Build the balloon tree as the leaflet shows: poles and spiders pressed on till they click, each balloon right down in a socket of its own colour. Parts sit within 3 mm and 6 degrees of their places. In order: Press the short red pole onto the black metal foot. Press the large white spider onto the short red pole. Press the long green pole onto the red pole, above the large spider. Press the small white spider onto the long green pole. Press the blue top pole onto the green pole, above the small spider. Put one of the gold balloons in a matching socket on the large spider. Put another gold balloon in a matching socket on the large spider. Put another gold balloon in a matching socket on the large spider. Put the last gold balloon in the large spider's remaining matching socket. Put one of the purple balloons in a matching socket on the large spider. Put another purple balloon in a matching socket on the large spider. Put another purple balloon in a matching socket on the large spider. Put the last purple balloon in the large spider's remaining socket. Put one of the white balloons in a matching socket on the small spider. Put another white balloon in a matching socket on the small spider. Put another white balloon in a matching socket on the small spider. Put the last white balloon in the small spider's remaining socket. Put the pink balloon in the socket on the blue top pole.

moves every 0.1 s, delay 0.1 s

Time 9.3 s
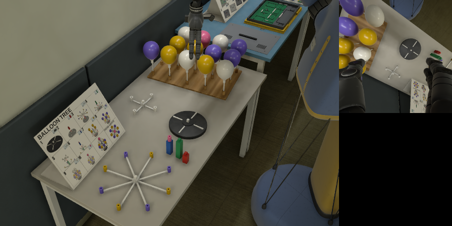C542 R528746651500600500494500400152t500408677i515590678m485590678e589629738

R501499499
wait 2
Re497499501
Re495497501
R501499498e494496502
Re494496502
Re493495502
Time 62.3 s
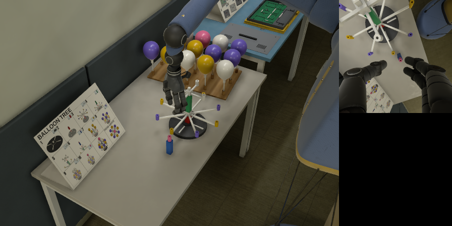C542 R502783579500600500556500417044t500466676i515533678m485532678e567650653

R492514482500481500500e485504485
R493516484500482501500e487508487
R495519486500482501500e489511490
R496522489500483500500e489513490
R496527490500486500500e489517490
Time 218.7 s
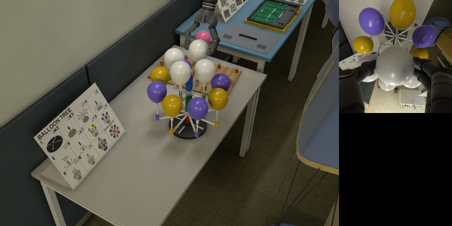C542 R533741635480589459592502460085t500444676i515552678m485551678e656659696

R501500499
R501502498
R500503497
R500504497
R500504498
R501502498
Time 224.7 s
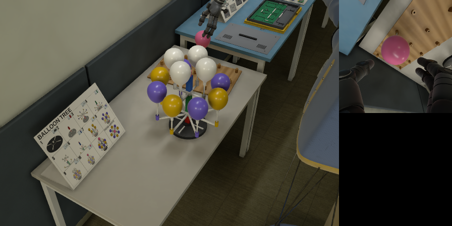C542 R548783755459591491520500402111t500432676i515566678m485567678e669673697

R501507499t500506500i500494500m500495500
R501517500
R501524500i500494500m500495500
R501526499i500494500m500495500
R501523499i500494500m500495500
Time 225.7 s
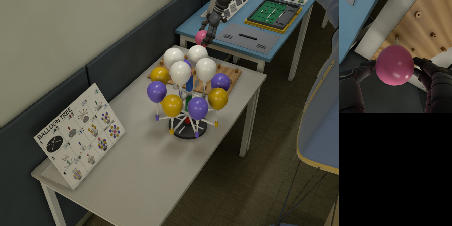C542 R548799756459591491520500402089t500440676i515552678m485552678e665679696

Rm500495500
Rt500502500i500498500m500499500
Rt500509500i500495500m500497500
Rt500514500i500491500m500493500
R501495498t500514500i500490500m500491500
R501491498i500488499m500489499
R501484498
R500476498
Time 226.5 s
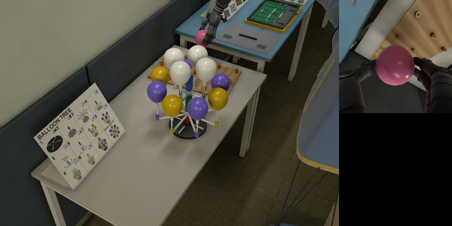C542 R548797755458591491520500402086t500443677i515552678m485552678e666678696

R501463499t500513499e500487500
R501451498e501482502
R500444494
R498444488
R497447480
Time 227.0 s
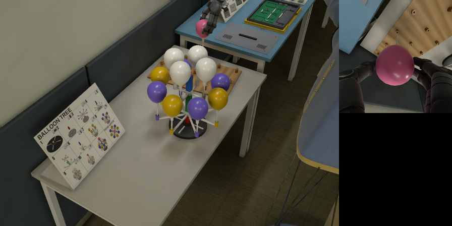C542 R548775754458590492520500402086t500443676i515551678m485551678e673670696

R495450472
R493456463
R493462457
R492465453
R492467451
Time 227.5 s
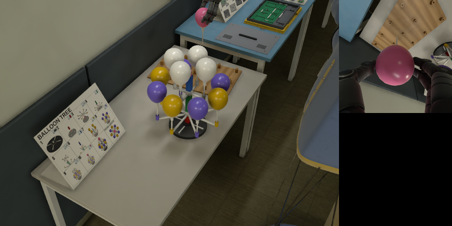C542 R545752737458591492519501402086t500443676i515551678m485551678e681665696

R491469451e505492500
R491470451500499501500
R491469450
R492469450
R491469451
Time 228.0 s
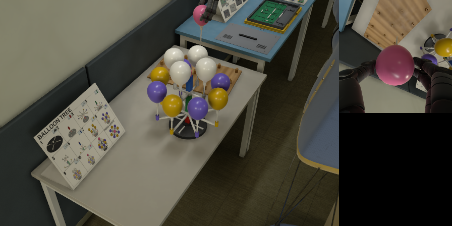C542 R540736712457590493519502402086t500443676i515551678m485551678e684662695

R491469451
R491469451
R491469451e491489501
R491469451
R492469450
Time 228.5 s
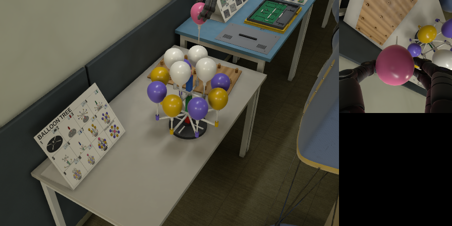C542 R535720688457590493519502402086t500443676i515551678m485551678e679657696

R492469450500500500500
R491469451
R491469452e480485499
R491469452499499500500e479483498
R492469451e478484498
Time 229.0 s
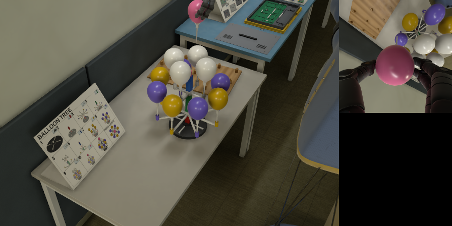C542 R530705663456590494519502402086t500443676i515551678m485551678e668650695

R492469451e475483497
R492470451500500500500e474482496
R492470451e474480495
R492470451
R492474451500499500500
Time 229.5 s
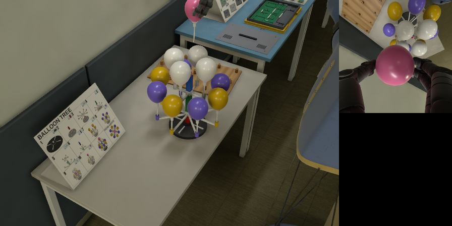C542 R526689637456590494519502402086t500443676i515551678m485551678e652638692

R492489452e479475491
R492506457e489469490
R496527470e498478493
R499544484e503500501
R501550494e503518506
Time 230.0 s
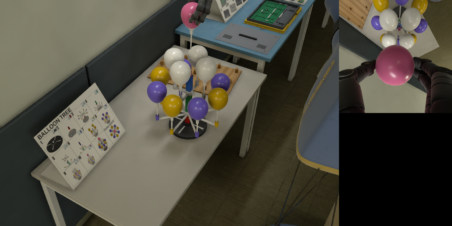C542 R522695617456590494519503402086t500443676i515551678m485551678e644626688

R501548498e503525509
R500536499e503522508
R501523498500500501500e503516505
R501511497e505510504
hold
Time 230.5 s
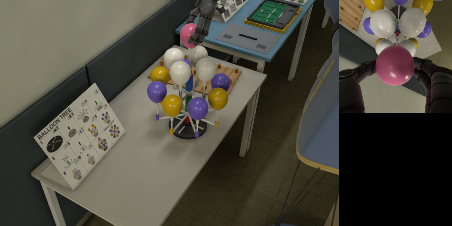C542 R522712617456589494520503402086t500443676i515551678m485551678e643633690

hold
hold
hold
hold
R501499499
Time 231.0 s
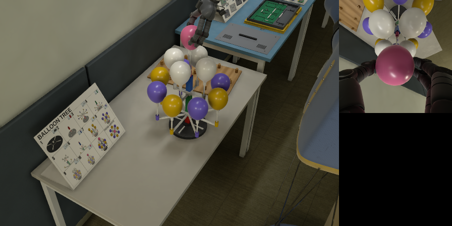C542 R522712617456589494520503402086t500443676i515551678m485551678e643634690

hold
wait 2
R501500498
R501501498
R501501497
R501500497
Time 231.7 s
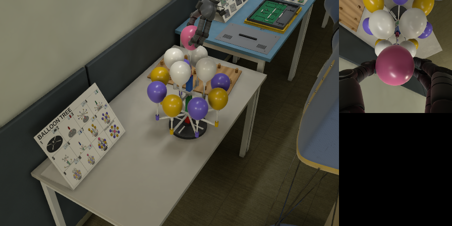C542 R522713617456589494520503402086t500443676i515551678m485551678e643634690

R501500498
hold
hold
R501498498
hold
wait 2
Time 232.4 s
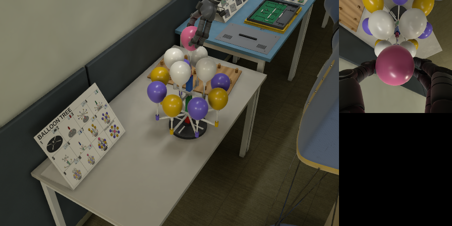C542 R522713616456589494520503402086t500443676i515551678m485551678e643634690

R501498497
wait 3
R501500499
R501502500
R500503499
R499503498
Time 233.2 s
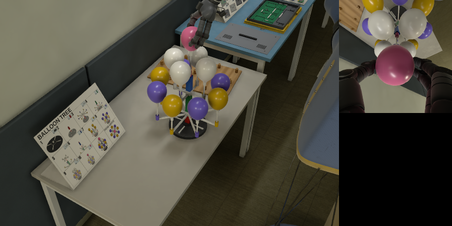C542 R522714617456589494520503402086t500443676i515551678m485551678e643635690

R499504498
R500504498
R500502498
hold
hold
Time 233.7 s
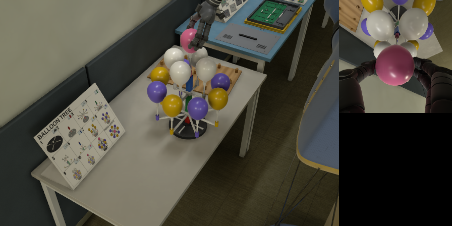C542 R522717616456589494520503402086t500443676i515551678m485551678e643636690

hold
hold
R501503498
R501508498
R501509499
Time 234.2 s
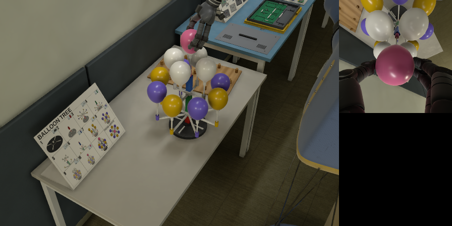C542 R522718616456589494520503402086t500443676i515551678m485551678e642637691

R501508499
R501505498
R501503498
hold
hold
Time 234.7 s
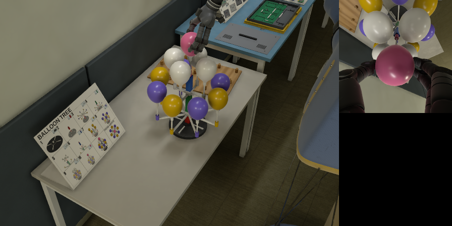C542 R522721616455589493520503402085t500443676i515551678m485551678e642638691

hold
Rt500510500i500492500m500493500
Rt500503500i500497500m500498500
R501500498t500499500i500501500m500501500
R501497498t500498500i500502500m500502500
R501486498t500497500i500503500m500504500e505494499
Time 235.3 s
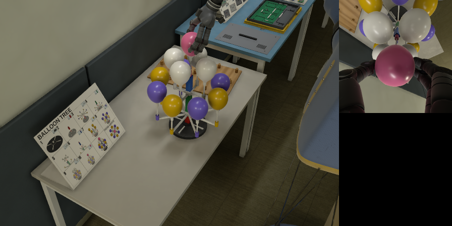C542 R522721617456589493520502402089t500441676i515553678m485552678e642638691

R501473498t500496500i500504500m500505500e507489499
R502460498t500489500i500513500m500513500e508485498
R503453499t500486500i500517500m500517500e509483497
R506451499t500490500e511483497
R509450500t500496500e514483497
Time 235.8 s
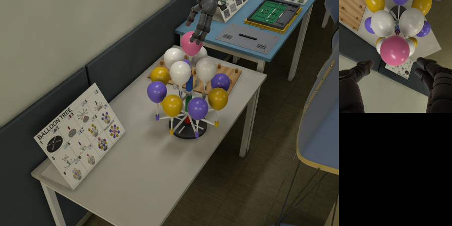C542 R524699617455589493520503402121t500427676i515571678m485570678e646629689

R514451501i500502500
R517453501
R519458501
R518464502e519491499
R514474501e519487497
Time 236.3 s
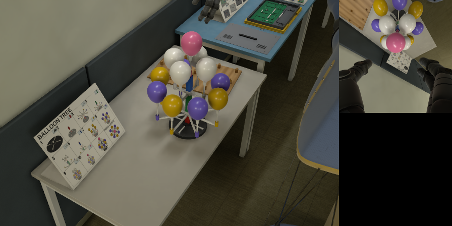C542 R532679619455589493519503402121t500427677i515572678m485571678e655622688

R510483500e517487496
R505491499e511493498
hold
hold
hold
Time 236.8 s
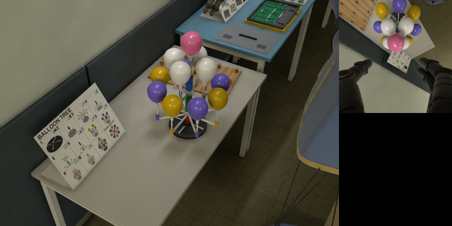C542 R534674619456589494520503402122t500427677i515572678m485571678e658617686

hold
hold
hold
hold
hold
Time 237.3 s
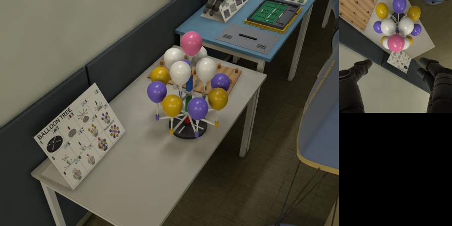C542 R534674619456589494519503402122t500427677i515572678m485571678e658617686

hold
R501498498
hold
hold
hold
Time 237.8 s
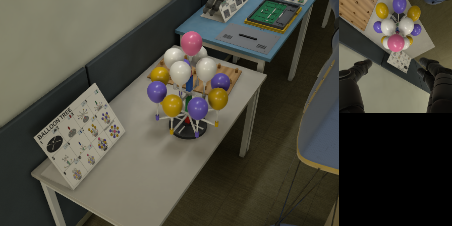C542 R534674619456589494519503402122t500427677i515572678m485571678e658617686

R501499498
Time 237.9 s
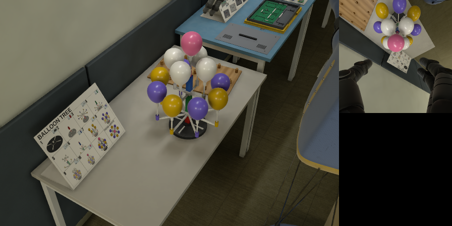C542 R534674619456589494519503402122t500427677i515572678m485571678e658617686

done
